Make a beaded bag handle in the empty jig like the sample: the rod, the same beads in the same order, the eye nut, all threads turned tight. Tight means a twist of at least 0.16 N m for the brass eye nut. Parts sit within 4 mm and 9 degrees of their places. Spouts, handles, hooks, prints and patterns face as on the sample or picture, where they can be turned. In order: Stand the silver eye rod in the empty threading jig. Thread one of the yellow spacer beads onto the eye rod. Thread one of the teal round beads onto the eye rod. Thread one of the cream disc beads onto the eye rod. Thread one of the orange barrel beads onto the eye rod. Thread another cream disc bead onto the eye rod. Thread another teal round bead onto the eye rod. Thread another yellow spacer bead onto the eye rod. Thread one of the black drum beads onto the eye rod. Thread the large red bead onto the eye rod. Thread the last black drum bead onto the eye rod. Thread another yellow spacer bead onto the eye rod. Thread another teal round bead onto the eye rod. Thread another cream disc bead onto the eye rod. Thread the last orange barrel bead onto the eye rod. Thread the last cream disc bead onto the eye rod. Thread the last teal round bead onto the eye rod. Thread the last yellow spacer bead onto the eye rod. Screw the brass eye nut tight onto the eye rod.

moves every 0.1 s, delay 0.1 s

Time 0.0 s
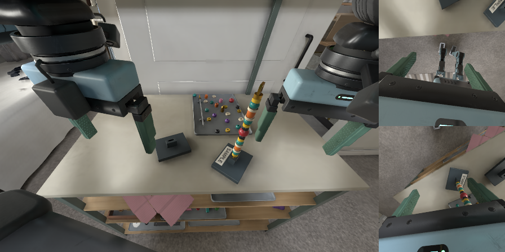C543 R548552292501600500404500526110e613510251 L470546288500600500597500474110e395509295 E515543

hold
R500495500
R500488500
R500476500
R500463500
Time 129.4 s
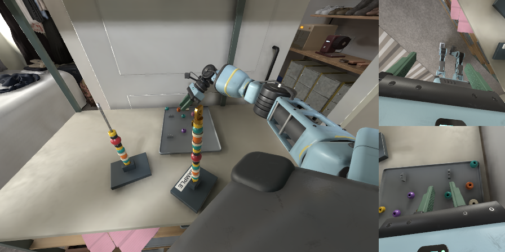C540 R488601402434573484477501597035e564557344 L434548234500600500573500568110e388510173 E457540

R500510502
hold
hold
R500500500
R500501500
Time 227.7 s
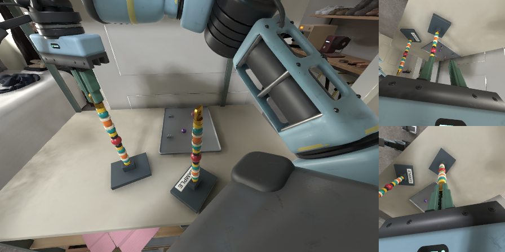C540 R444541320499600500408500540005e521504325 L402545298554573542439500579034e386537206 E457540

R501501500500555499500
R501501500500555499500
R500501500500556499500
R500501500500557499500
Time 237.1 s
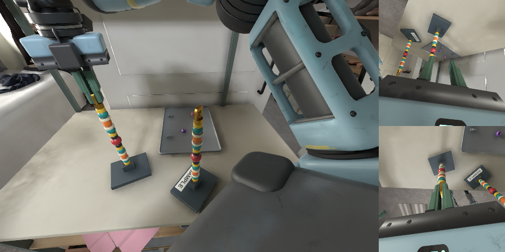C540 R444541320500600501596500527005e522493317 L402544298554573542439500579034e386537206 E457540

R500501500498535499500e498509507
R500501499499535499500
R500501499499534499500
R500501499499534500500e500504503
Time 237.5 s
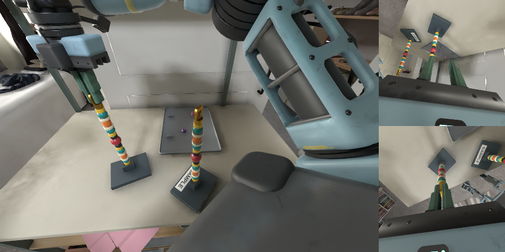C540 R444541320500600501597500476005e522495319 L402544298554573542439500579034e386536206 E457540

R500501499499534500500
R500501500499534500500
R500501500499534500500
R500501499499534500500
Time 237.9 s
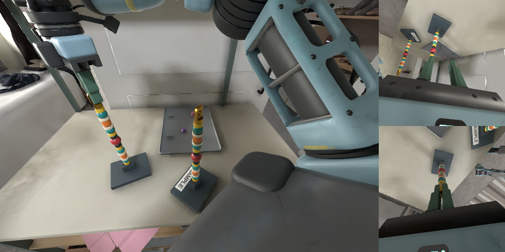C540 R445541319500600501573500432005e522495318 L402544298554573542439500579034e386536206 E457540

R500501499499533500500
R500501500499525500500
R500501500499516500500
R500500500500493500500
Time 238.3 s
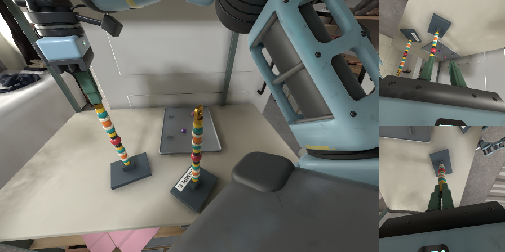C540 R445541319500600501536501407005e522493316 L402544298554573542439500579034e386536206 E457540

hold
hold
R500500500500499500500
hold
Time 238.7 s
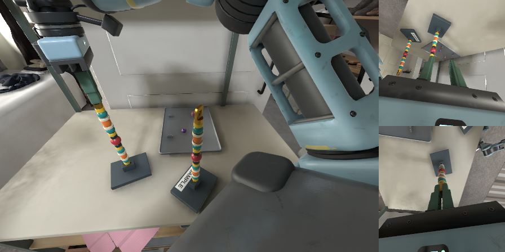C540 R445541319500600501541501409005e522493317 L402544298554573542439500579034e386536206 E457540

R500500500500500500500
R500500500500503500500
R500500500500505500500
R500500500500506500500
R500500500500505500500
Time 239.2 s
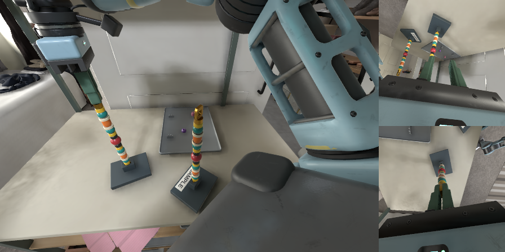C540 R445541319500600501536501407005e522493316 L402544298554573542439500579034e386536206 E457540

hold
hold
R500500500500500500528
hold
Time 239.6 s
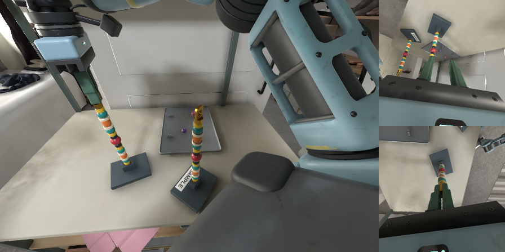C540 R445541319500600501534501406005e522492316 L402544298554573542439500579034e386536206 E457540

hold
hold
R500500500500497500500
R500500500500478500500
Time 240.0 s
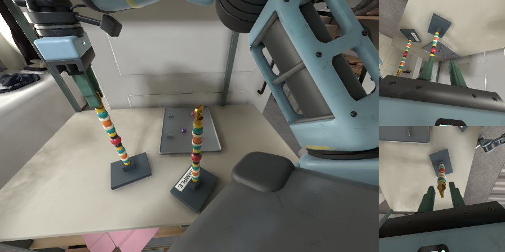C540 R445541319500600501535501406033e522492316 L402544298554573542439500579034e386536206 E457540

R500500500500458500500
R500500501500449500500
R500500501500447500500
R500501500500447500500e499508507
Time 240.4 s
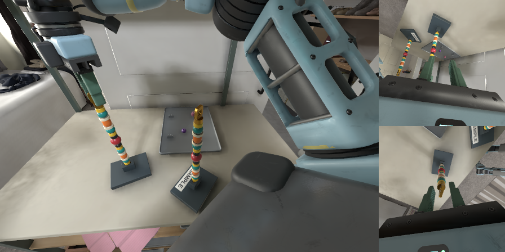C540 R445541319500600501587501451033e522497320 L402544298554573542439500579034e386536206 E457540

R500500500500448500500
R500500500500447500500
R500500500500447500500
R499501500500447500500
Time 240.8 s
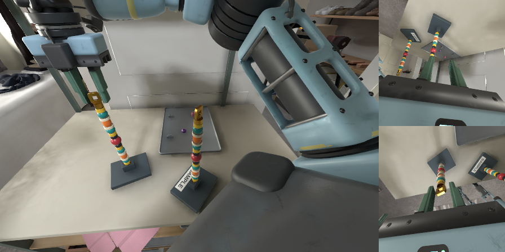C540 R445542320500600501599500517033e522500322 L402544298554573542439500579034e386537206 E457540

R500500500500447500500
R500500500500448500500e499506503
R500500500500448500500
R500500500500447500500
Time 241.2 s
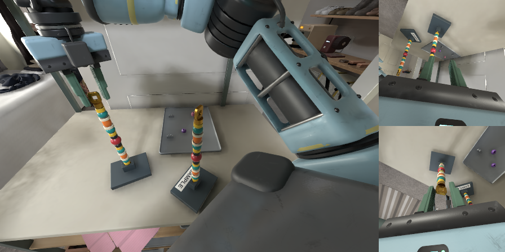C540 R445541319500600501550499587033e520504325 L402544298554573542439500579034e386536206 E457540

R500500500500447500500
R500500500500446500500
R500500500500451500500
R500500500500469500500
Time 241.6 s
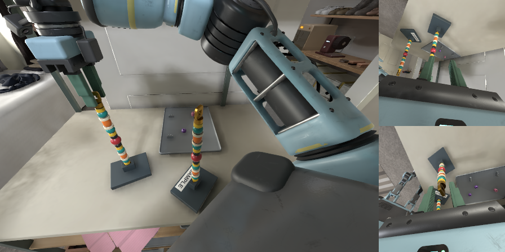C540 R445541319500600500484500599033e520507326 L402544298554573542439500579034e386536206 E457540

R500500500500488500500
hold
R500500500500500500467
hold
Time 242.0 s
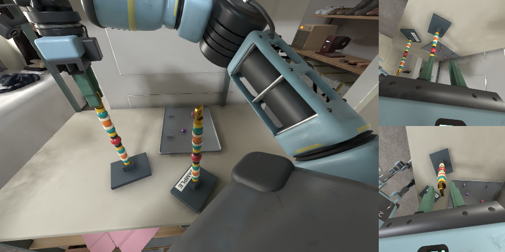C540 R445541319500600500466500594032e519509327 L402544298554573542439500579034e386536206 E457540

hold
hold
hold
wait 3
R500500500500504500500
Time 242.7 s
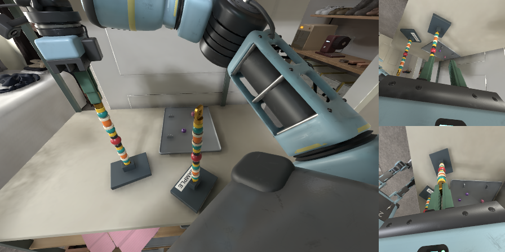C540 R445541319500600501466499594005e519509327 L402544298554573542439500579034e386536206 E457540

R500500500500507500500
R500500500500508500500
R500500500500508500500
R500500500500499500500
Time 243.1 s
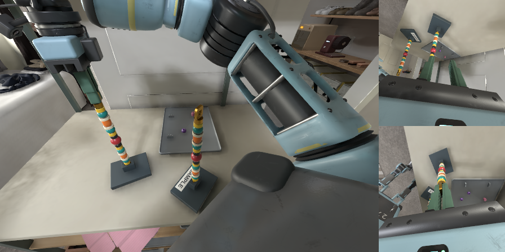C540 R445541319500600501473499596005e519509327 L402544298554573542439500579034e386536206 E457540

hold
hold
hold
hold
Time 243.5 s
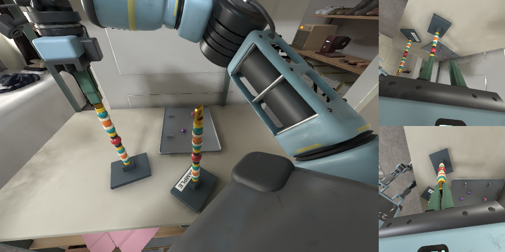C540 R445541319500600501471499596005e519509327 L402544298554573542439500579034e386536206 E457540

R500500500500503500500
R500500500500505500500
R500500500500504500500
hold
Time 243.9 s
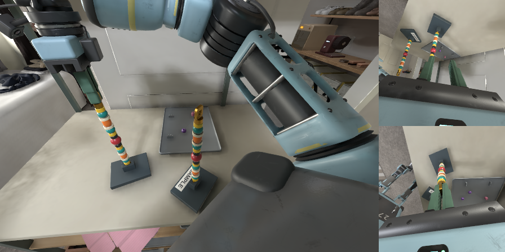C540 R445541319500600501474499597005e519509327 L402544298554573542439500579034e386536206 E457540

R500500500500500500500
hold
hold
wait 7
R500500500500498500500
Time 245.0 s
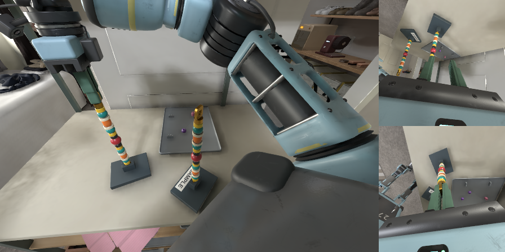C540 R445541319500600501473499596005e519509327 L402544298554573542439500579034e386536206 E457540

R500500500500496500525
hold
hold
hold
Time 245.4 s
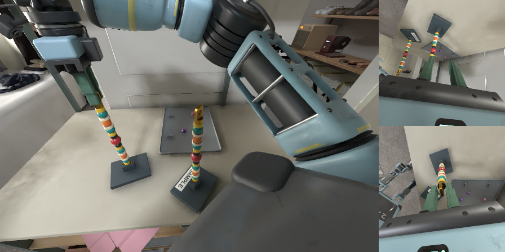C540 R445541319500600501470499595027e519509327 L402544298554573542439500579034e386536206 E457540

R500499500
R500492500
R500484500
R501478499
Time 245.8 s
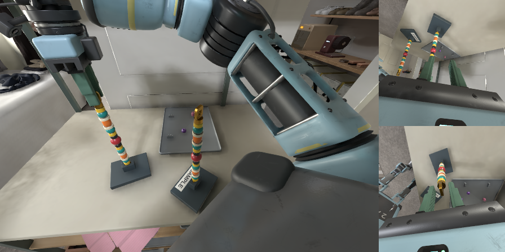C540 R445539319500600501470499595030e519508326 L402544298554573542439500579034e386536206 E457540

R504477498
R514484493
R525494487
R535498481
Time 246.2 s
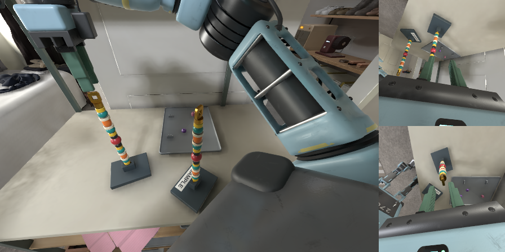C540 R447532318500600501470499595030e520505325 L402544298554573542439500579034e386536206 E457540

R539499479
R532500483
R522500489e519497504
R510501494
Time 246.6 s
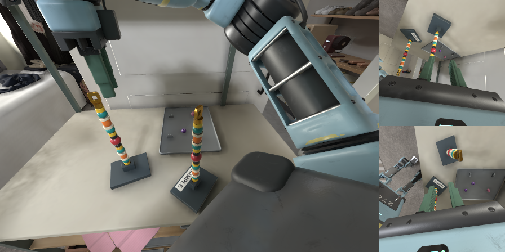C540 R462531311499600501470499595030e532504330 L402544298554573542439500579034e386536206 E457540

R503501498
hold
hold
hold
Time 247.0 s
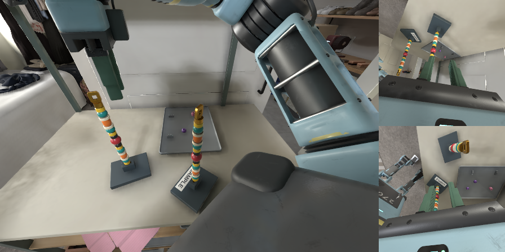C540 R465531309500600501470499595030e535503330 L402544298554573542439500579034e386536206 E457540

hold
hold
hold
hold
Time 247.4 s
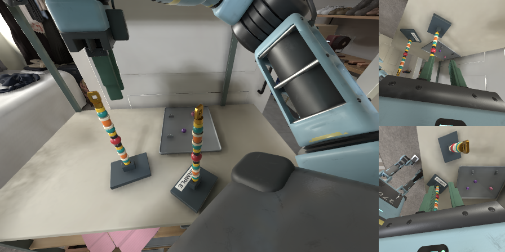C540 R465531309500600501470499595030e535503330 L402544298554573542439500579034e386536206 E457540

hold
hold
hold
hold
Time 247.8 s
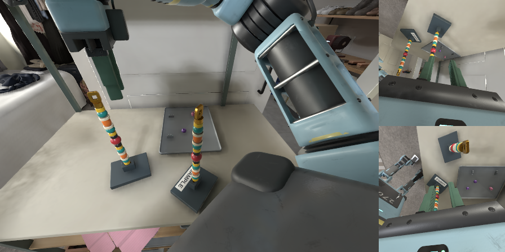C540 R465531309500600501470499595030e535503330 L402544298554573542439500579034e386536206 E457540

done
